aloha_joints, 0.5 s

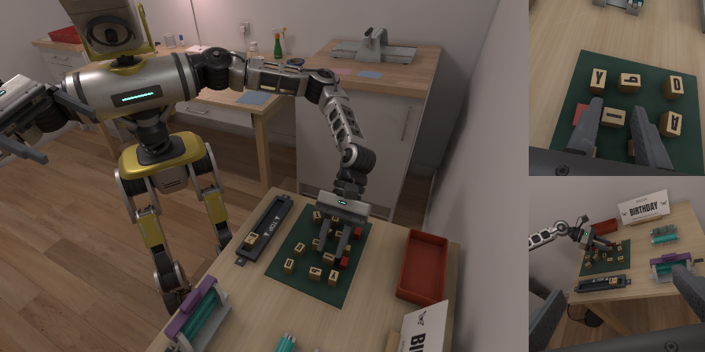R joints 63 60 -13 142 -82 76 36, 330 -123 362, 53 71 -46, 74 -66 -15, 110. L joints 61 64 -72 84 -68 46 -50, 547 291 46, 43 -56 -71, -79 -61 1, 31. Torso joints 379. Base. Camera 885 39 605, -73 25 -64, 39 92 -8
[1.064, 1.113, -1.257, 1.459, -1.185, 0.800, -0.870, 0.28, 1.100, 1.051, -0.235, 2.477, -1.439, 1.320, 0.629, 1.00, 0.379, 0.000, 0.000, 0.000]

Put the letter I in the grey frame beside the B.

[1.036, 1.099, -1.257, 1.438, -1.178, 0.778, -0.900, 0.28, 1.100, 1.051, -0.235, 2.477, -1.439, 1.320, 0.629, 1.00, 0.379, 0.000, 0.000, 0.000]
